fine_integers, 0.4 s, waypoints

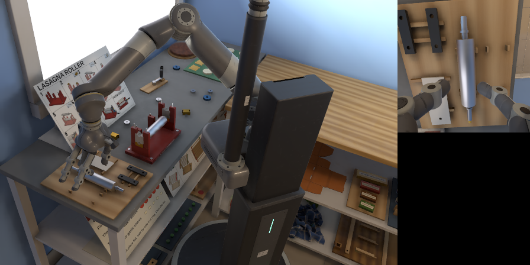R 167 554 953, 0 -1 -100, -56 83 0, 42, tips 0 -34 175, 30 125 157, 0 32 178, -30 125 157. Base. Camera -822 657 1870, 71 -35 -62, -38 -92 8
16656,55391,95346,9174,-30031,79,4239,0,-3377,17535,3034,12485,15680,0,3192,17829,-3034,12450,15696,0,0,0

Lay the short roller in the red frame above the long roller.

16257,56152,93000,10934,-29463,37,4248,0,-3390,17529,3034,12462,15724,0,3267,17830,-3034,12437,15712,1,0,0
